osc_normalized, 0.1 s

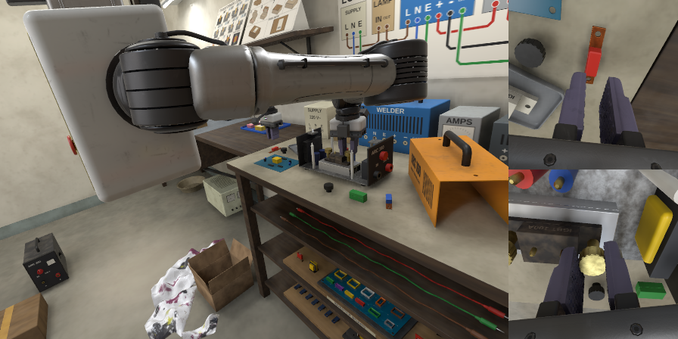R 592 -62 88, 0 0 -100, 34 -94 0, 22. L 612 367 71, 0 0 -100, -6 100 0, 17. Base. Camera -65 -604 395, 46 81 -37, 83 -54 -16

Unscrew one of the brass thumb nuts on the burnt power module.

[0.000, 0.000, 0.000, 0.003, -0.006, 0.002, 0.21, 0.000, 0.000, 0.000, 0.000, 0.000, 0.000, 0.65, 0.000, 0.000, 0.000]
